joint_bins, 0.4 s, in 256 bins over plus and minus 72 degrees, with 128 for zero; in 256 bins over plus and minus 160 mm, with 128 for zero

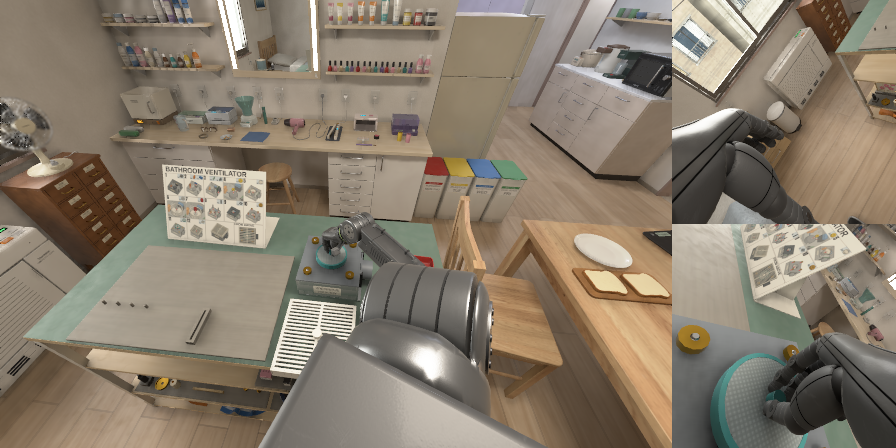R joints -20 34 35 93 43 -55 -8, 367 -568 127, 3 -3 -100, 94 -34 4, 7, tips 14 26 104, 19 46 106, 3 45 104, -8 36 47, -18 35 43. L joints -57 73 75 129 79 -75 23, 384 415 421, 0 0 -100, -100 0 0, 81, tips 13 10 103, 18 -89 104, 3 -90 105, -11 -90 102, -24 -88 86. Torso joints 880. Base. Head -62 42. Camera 90 -74 757, 34 -66 -67, -89 -46 0

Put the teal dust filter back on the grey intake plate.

128 128 128 128 128 128 128 0 127 128 128 128 128 128 128 129 128 128 128 128 128 128 128 128 128 128 128 128 128 128 255 128 128 128 128 128 128 128 128 128 128 128 128 128 128 128 128 128 128 128 128 128
